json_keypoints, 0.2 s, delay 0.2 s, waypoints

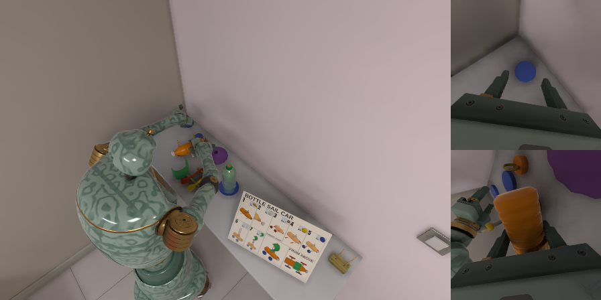R 543 250 64, 20 75 -63, -23 -59 -78, 64. L 674 444 50, 50 35 -79, 57 -82 -1, 68. Base. Camera -78 -582 1230, 48 43 -76, 67 -75 0
{"right": {"points": [519.1, 159.7, 139.2, 552.7, 274.7, 96.4, 533.7, 224.9, 31.0]}, "left": {"points": [613.5, 401.7, 144.4, 698.6, 407.9, 49.2, 648.7, 480.2, 49.9]}, "base": [0.0, 0.0, 0.000]}

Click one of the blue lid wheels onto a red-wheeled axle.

{"right": {"points": [520.8, 159.7, 139.1, 552.4, 274.6, 95.3, 534.5, 225.3, 31.3]}, "left": {"points": [623.1, 409.2, 131.8, 707.1, 414.8, 35.7, 657.6, 487.4, 36.8]}, "base": [0.1, -0.2, 0.000]}
